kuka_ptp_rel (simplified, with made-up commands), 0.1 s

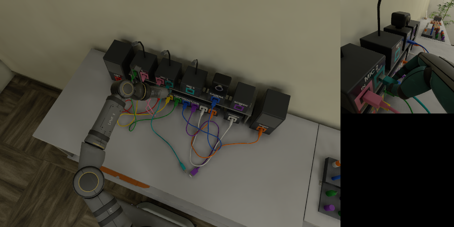R joints 112 -71 93 67 29 63 110, 621 150 146, 61 2 -79, 4 -100 1, 2, tips 15 29 104, 13 49 105, 5 38 53. Torso joints 494. Base. Camera 163 -66 1000, 39 17 -91, 38 -93 -1

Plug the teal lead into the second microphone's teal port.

PTP_REL {A1 2.57, A2 -0.11, A3 0.71, A4 -4.36, A5 -0.69, A6 3.44, A7 -1.69}
GRIP(0.0)
